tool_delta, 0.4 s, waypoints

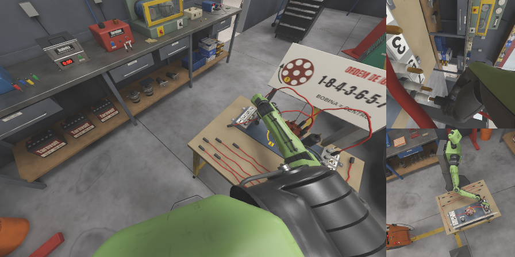R 431 580 587, 72 53 45, -52 -2 85, 3, tips 16 34 124, 16 58 125, 7 45 63, -10 43 55. Base. Head -18 56. Camera 698, 0 83 56, 100 0 0

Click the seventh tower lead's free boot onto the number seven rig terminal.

R508497507496499499497t504528488i505474488r500500500 B500500500
